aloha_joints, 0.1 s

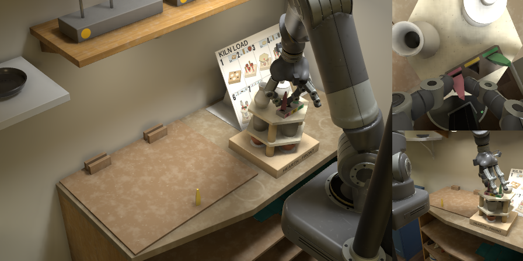R joints -35 21 -70 126 16 45 59, 459 -223 242, 14 -14 -98, -54 -84 4, 9, tips 0 -17 175, 30 99 175, 0 15 177, -30 99 175. Torso joints 857. Base. Camera -350 920 1163, 58 -55 -60, -69 -73 1
[-0.609, 0.361, -1.219, 2.193, 0.274, 0.789, 1.028, 0.06, 0.000, -0.017, 0.175, 0.030, 0.099, 0.175, 0.000, 0.015, 0.177, -0.030, 0.099, 0.175, 0.857, 0.000, 0.000, 0.000]

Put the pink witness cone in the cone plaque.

[-0.580, 0.385, -1.187, 2.189, 0.294, 0.789, 1.017, 0.00, 0.000, -0.010, 0.172, 0.030, 0.099, 0.175, 0.000, 0.004, 0.173, -0.030, 0.099, 0.175, 0.857, 0.000, 0.000, 0.000]
